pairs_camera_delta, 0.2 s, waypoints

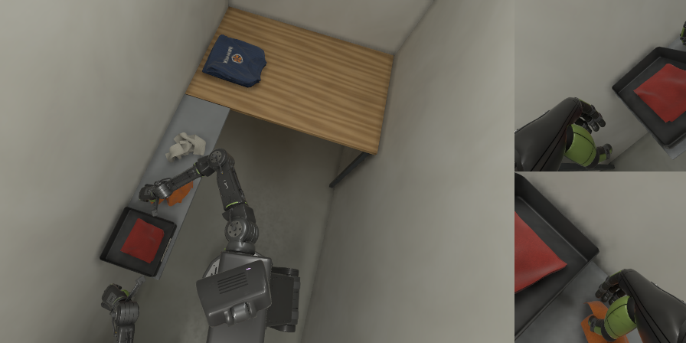R -527 144 1382, -7 35 93, -99 -17 -1, 32, tips 15 23 124, 21 70 125, 4 70 125, -13 71 122, -28 73 109. L -530 477 1096, -8 35 93, 92 40 -7, 30, tips 15 -24 124, 21 -69 125, 4 -69 125, -13 -70 121, -28 -72 109. Base. Camera 1412, 7 -35 -93

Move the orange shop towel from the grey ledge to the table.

R: position x=-1 y=+2 z=+5 rotation rx=+0.0 ry=+0.0 rz=+0.1 grip=+1 thumb thumb_x=+0 thumb_y=+1 thumb_z=+0 index index_x=+0 index_y=-1 index_z=+0 middle middle_x=+0 middle_y=-1 middle_z=+0 ring ring_x=+0 ring_y=+0 ring_z=+0 little little_x=+1 little_y=+1 little_z=+0 | L: position x=+0 y=-1 z=+0 grip=+1 thumb thumb_x=+0 thumb_y=+0 thumb_z=+0 index index_x=+0 index_y=+0 index_z=+0 middle middle_x=+0 middle_y=+0 middle_z=+0 ring ring_x=+0 ring_y=+0 ring_z=+0 little little_x=+0 little_y=+0 little_z=+0 | base forward=+0 left=+0 turn_left=+0.0
